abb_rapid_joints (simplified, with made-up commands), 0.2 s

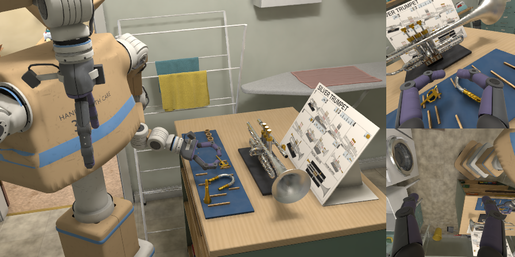R joints 162 26 -124 105 -84 61 27, 297 -259 480, 0 0 -100, -57 82 0, 126, tips 0 -74 146, 0 74 147. L joints -31 34 -45 119 66 -10 87, 300 349 92, 92 25 -30, 16 -94 -29, 20, tips 0 19 130, 0 -17 131. Torso joints 628. Base. Camera 728 -716 784, -40 80 -44, 91 42 -6
T_ROB_R: MoveAbsJ [162.5,26.4,-124.2,105.0,-84.1,60.6,26.8], v10, fine, tool0;
T_ROB_R: g_MoveTo 126.1;
T_ROB_R: Set_thumb [0.0,-74.4,146.1];
T_ROB_R: Set_index [0.0,73.6,146.7];
T_ROB_L: MoveAbsJ [-30.5,33.7,-45.1,118.9,65.8,-10.3,86.7], v10, fine, tool0;
T_ROB_L: g_MoveTo 19.8;
T_ROB_L: Set_thumb [0.0,19.2,130.4];
T_ROB_L: Set_index [0.0,-17.2,130.8];
Set_torso [627.8];
Set_base [0.0,0.0,0.0];

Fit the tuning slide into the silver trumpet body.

T_ROB_L: MoveAbsJ [-30.3,34.2,-46.2,118.1,66.7,-10.8,92.1], v40, fine, tool0;
T_ROB_L: g_MoveTo 16.8;
T_ROB_L: Set_thumb [0.0,18.4,129.4];
T_ROB_L: Set_index [0.0,-14.7,129.8];
